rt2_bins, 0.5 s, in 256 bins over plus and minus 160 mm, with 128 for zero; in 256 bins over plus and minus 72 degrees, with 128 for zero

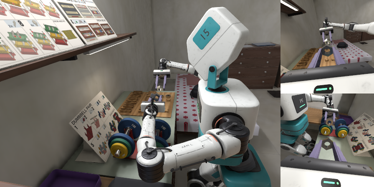R 386 -337 245, 0 86 -51, 100 0 0, 44. L 386 -155 255, 2 -100 -8, -100 -2 -1, 44. Base. Camera 220 764 695, 26 -88 -40, -97 -24 -10

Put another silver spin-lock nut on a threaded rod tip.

0 172 182 89 146 112 131 195 156 199 118 129 133 128 196 128 128 128
